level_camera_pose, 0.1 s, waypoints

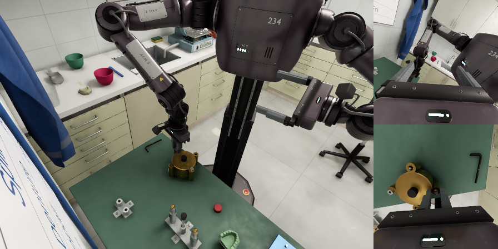R -13 671 599, 1 100 0, -61 0 79, 21. L 233 292 464, -78 7 62, 54 -44 72, 110. Camera 1631, 3 67 74, 100 -4 0
R497668400501600500439500579021 L558573366422507562554456572110

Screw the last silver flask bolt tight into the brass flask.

R497668400500600500440500580000 L558573366422507562554457572110
